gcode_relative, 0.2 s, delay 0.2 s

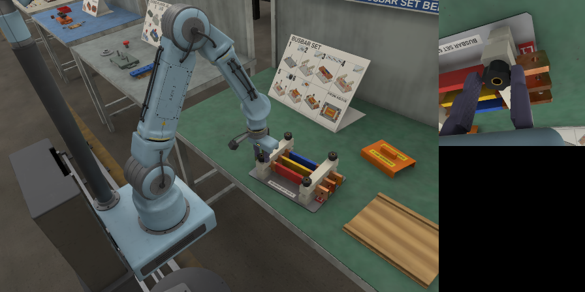R 424 -56 105, 0 0 -100, -4 100 0, 34. Camera -119 -666 824, 42 65 -63, 78 -62 -12

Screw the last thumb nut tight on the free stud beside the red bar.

G91 G1 X0.6 Y-0.2 Z-0.2 A0.0 B0.0 C0.0 S0.0
